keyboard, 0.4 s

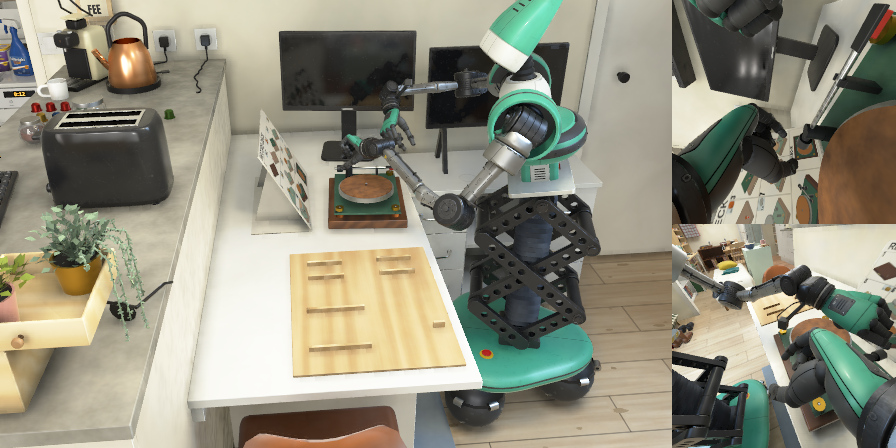R 224 852 2035, 55 72 -42, -58 -3 -81, 26, tips 15 18 124, 15 76 125, 6 43 74, -10 40 66, -21 39 60. L 8 898 2012, -67 70 25, -1 32 -95, 23, tips 15 -21 124, 15 -73 126, 6 -43 74, -10 -40 66, -21 -39 59. Base. Camera 1034, -1 49 87, 100 2 0

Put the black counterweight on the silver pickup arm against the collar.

R> x1 L> d14 r25 s60 i6 q6 l10
